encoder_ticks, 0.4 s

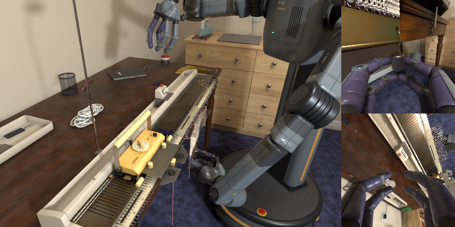R joints 63 64 -51 131 76 -97 -41, 586 -209 1039, 32 6 -94, -21 98 -1, 30, tips 22 -25 176, 22 24 176, -22 24 176, -22 -24 176. L joints 50 19 -124 41 -145 -71 -69, 483 -29 565, 5 -100 -4, -99 -5 -11, 24, tips 22 21 175, 22 -23 175, -22 -6 170, -22 6 170. Torso joints 588. Camera 952 724 1278, -36 -80 -48, -91 41 1
2766,2771,1473,3544,2908,947,1576,30,22,-25,176,22,24,176,-22,24,176,-22,-24,176,2619,2265,636,2514,401,1237,1260,24,22,21,175,22,-23,175,-22,-6,170,-22,6,170,588

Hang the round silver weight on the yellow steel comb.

2766,2771,1472,3543,2908,947,1576,30,22,-24,176,22,24,176,-22,25,176,-22,-24,176,2645,2285,611,2559,397,1280,1289,10,22,-9,160,22,20,152,-22,18,156,-22,-18,155,588
